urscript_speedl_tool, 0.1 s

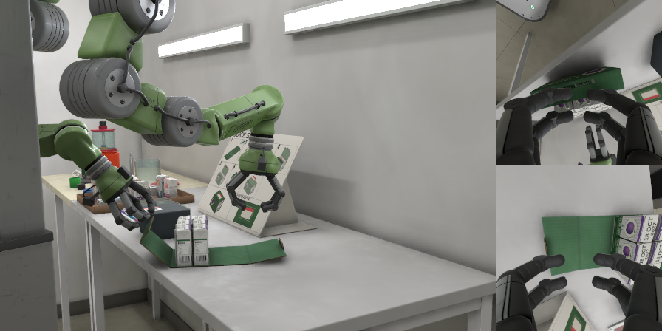R 6 278 1317, -13 99 -1, -99 -13 -9, 37, tips 18 -26 130, 18 27 130, -18 26 130, -18 -26 130. L -245 292 1296, 63 77 6, 13 -19 97, 18, tips 18 17 131, 18 -18 131, -18 -15 131, -18 14 131. Base. Camera 387, 0 13 99, 100 2 0

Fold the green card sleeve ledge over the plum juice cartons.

speedl(in_tool([0.003, 0.085, -0.045, 0.00, 0.00, 0.00]), a=5) # right
rq_move(174) # right
set_thumb([0.000, 0.000, 0.000]) # right
set_index([0.000, 0.000, 0.000]) # right
set_middle([0.000, 0.000, 0.000]) # right
set_ring([0.000, 0.000, 0.000]) # right
speedl(in_tool([0.082, -0.010, 0.016, 0.03, 0.12, -0.77]), a=5) # left
rq_move(225) # left
set_thumb([0.000, 0.012, -0.009]) # left
set_index([0.000, 0.000, 0.000]) # left
set_middle([0.000, 0.000, 0.000]) # left
set_ring([0.000, 0.000, 0.000]) # left
set_base([0.000, 0.000, 0.00])
